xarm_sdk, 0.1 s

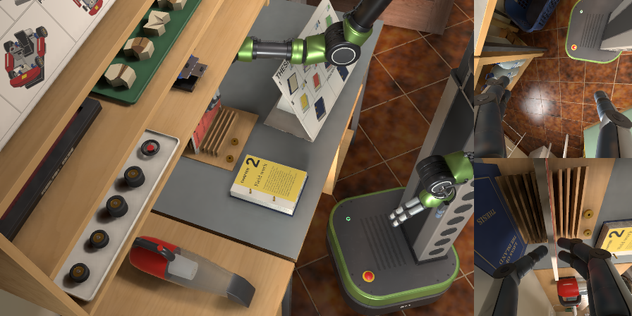R 670 -305 155, 19 28 -94, -83 55 0, 15, tips 0 -17 146, 12 15 146, -12 15 146. L 138 223 118, 28 1 -96, -96 -3 -28, 126, tips 0 75 145, 12 -74 147, -12 -74 147. Base. Camera 670 798 1485, -4 -55 -84, -98 19 -8
right.set_servo_cartesian([669.9, -304.6, 155.2, 179.9, 19.9, -123.7])
right.set_gripper_position(99)
right.move_thumb(0.0, -16.8, 145.6)
right.move_index(11.5, 15.1, 146.2)
right.move_middle(-11.5, 14.8, 146.3)
left.set_servo_cartesian([137.7, 222.6, 118.1, -163.9, 0.1, -88.1])
left.set_gripper_position(850)
left.move_thumb(0.0, 75.2, 145.4)
left.move_index(11.5, -74.1, 146.5)
left.move_middle(-11.5, -74.1, 146.5)
base.move(0.0, 0.0, 0.0)

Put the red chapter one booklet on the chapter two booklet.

right.set_servo_cartesian([671.9, -302.0, 148.0, 180.0, 20.0, -123.7])
right.set_gripper_position(97)
right.move_thumb(0.0, -17.5, 146.1)
right.move_index(11.5, 14.6, 146.3)
right.move_middle(-11.5, 15.1, 146.4)
left.set_servo_cartesian([137.4, 222.2, 118.3, -163.9, 0.1, -88.1])
